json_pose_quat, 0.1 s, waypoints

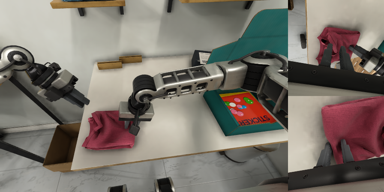R 344 10 801, 1 26 -97, 1 97 26, 24. L 417 173 882, -11 -50 -86, -2 -86 51, 19. Base. Head -8 50. Camera 116 -11 1246, 64 -9 -77, -14 -99 0
{"right": {"position": [0.344, 0.010, 0.801], "rotation": [0.003, 0.008, 0.992, 0.129], "gripper": 0.024}, "left": {"position": [0.417, 0.173, 0.882], "rotation": [0.262, 0.964, -0.023, -0.051], "gripper": 0.019}, "base": [0.000, 0.000, 0.000], "head": [-0.139, 0.874]}

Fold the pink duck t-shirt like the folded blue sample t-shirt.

{"right": {"position": [0.344, 0.012, 0.800], "rotation": [0.002, 0.008, 0.992, 0.124], "gripper": 0.021}, "head": [-0.135, 0.872]}
